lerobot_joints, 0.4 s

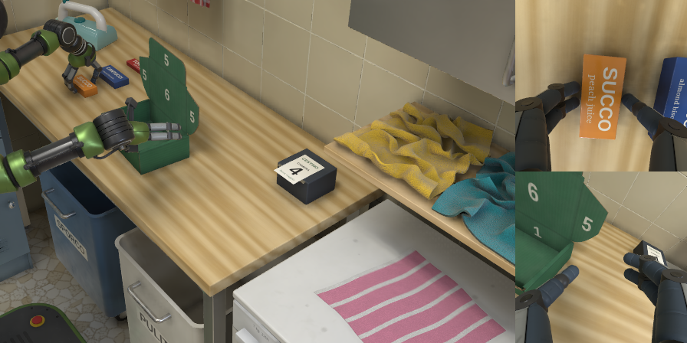R joints 16 -23 127 47 -81 20, 484 -206 176, 90 9 -42, 29 -84 45, 59, tips 0 -38 145, 12 37 146, -12 38 146. L joints 18 6 89 3 -54 157, 552 400 22, 0 21 -98, 100 1 0, 55, tips 0 37 145, 12 -36 146, -12 -36 147. Torso joints 755. Base. Camera -244 -1383 1102, 53 60 -60, 76 -64 3
{"right_j1.pos": 16.1, "right_j2.pos": -22.9, "right_j3.pos": 126.8, "right_j4.pos": 47.2, "right_j5.pos": -80.8, "right_j6.pos": 20.2, "right_grip.pos": 46, "right_thumb_x.pos": 0.0, "right_thumb_y.pos": -38.2, "right_thumb_z.pos": 144.9, "right_index_x.pos": 11.5, "right_index_y.pos": 37.2, "right_index_z.pos": 146.3, "right_middle_x.pos": -11.5, "right_middle_y.pos": 37.7, "right_middle_z.pos": 146.1, "left_j1.pos": 18.3, "left_j2.pos": 5.9, "left_j3.pos": 89.2, "left_j4.pos": 3.4, "left_j5.pos": -53.5, "left_j6.pos": 156.8, "left_grip.pos": 44, "left_thumb_x.pos": 0.0, "left_thumb_y.pos": 36.6, "left_thumb_z.pos": 145.4, "left_index_x.pos": 11.5, "left_index_y.pos": -35.6, "left_index_z.pos": 146.4, "left_middle_x.pos": -11.5, "left_middle_y.pos": -36.0, "left_middle_z.pos": 146.6, "t1.pos": 755.3, "forward.pos": 0.0, "left.pos": 0.0, "turn_left.pos": 0.0}

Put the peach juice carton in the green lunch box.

{"right_j1.pos": 16.1, "right_j2.pos": -22.9, "right_j3.pos": 126.8, "right_j4.pos": 47.2, "right_j5.pos": -80.8, "right_j6.pos": 20.2, "right_grip.pos": 47, "right_thumb_x.pos": 0.0, "right_thumb_y.pos": -38.5, "right_thumb_z.pos": 144.9, "right_index_x.pos": 11.5, "right_index_y.pos": 37.6, "right_index_z.pos": 146.3, "right_middle_x.pos": -11.5, "right_middle_y.pos": 38.1, "right_middle_z.pos": 146.1, "left_j1.pos": 18.3, "left_j2.pos": 5.9, "left_j3.pos": 89.2, "left_j4.pos": 3.4, "left_j5.pos": -53.5, "left_j6.pos": 156.8, "left_grip.pos": 24, "left_thumb_x.pos": 0.0, "left_thumb_y.pos": 28.6, "left_thumb_z.pos": 145.5, "left_index_x.pos": 11.5, "left_index_y.pos": -28.3, "left_index_z.pos": 146.5, "left_middle_x.pos": -11.5, "left_middle_y.pos": -28.6, "left_middle_z.pos": 146.7, "t1.pos": 755.3, "forward.pos": 0.0, "left.pos": 0.1, "turn_left.pos": 0.0}
